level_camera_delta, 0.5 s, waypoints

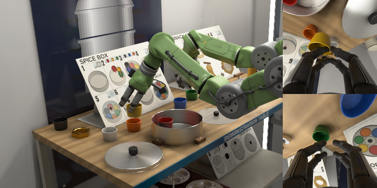R 175 479 1574, -8 85 52, -99 0 -15, 15, tips 18 -16 146, 18 15 146, -18 16 147, -18 -16 147. L -73 432 1182, -50 85 18, -29 4 -96, 0, tips 18 6 145, 18 -7 146, -18 -4 145, -18 5 145. Base. Camera 562, -2 31 95, 100 6 0

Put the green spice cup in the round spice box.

R500500500500500500499t500500500i500500500m500499500r500501500 L671505560504510499500t500479488i500531481m500530480r500471481 B500500500
